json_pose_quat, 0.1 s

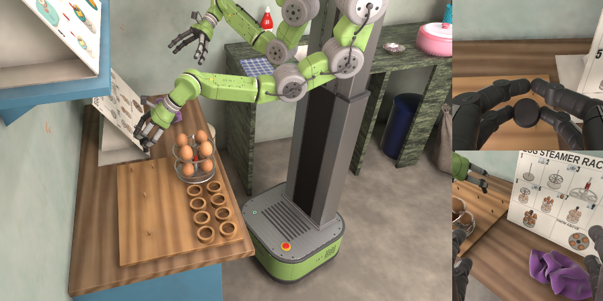R 359 -347 293, 81 21 -55, 25 -97 0, 126, tips 18 -74 147, 18 74 147, -18 74 147, -18 -74 147. L 669 -94 171, 66 -26 -71, -37 -93 0, 0, tips 18 10 143, 18 -5 140, -18 -22 146, -18 20 146. Base. Camera 930 852 884, -41 -65 -63, -84 54 -1
{"right": {"position": [0.359, -0.347, 0.293], "rotation": [0.059, -0.872, -0.109, -0.473], "gripper": 0.126, "thumb": [0.018, -0.074, 0.147], "index": [0.018, 0.074, 0.147], "middle": [-0.018, 0.074, 0.147], "ring": [-0.018, -0.074, 0.147]}, "left": {"position": [0.669, -0.094, 0.171], "rotation": [0.073, 0.908, -0.174, 0.375], "gripper": 0.000, "thumb": [0.018, 0.010, 0.143], "index": [0.018, -0.005, 0.140], "middle": [-0.018, -0.022, 0.146], "ring": [-0.018, 0.020, 0.146]}, "base": [0.000, 0.000, 0.000]}

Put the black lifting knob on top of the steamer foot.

{"right": {"rotation": [0.058, -0.872, -0.109, -0.473]}, "left": {"position": [0.632, -0.068, 0.196], "rotation": [0.070, 0.909, -0.166, 0.375], "thumb": [0.018, 0.010, 0.142], "middle": [-0.018, -0.004, 0.140], "ring": [-0.018, 0.001, 0.139]}}
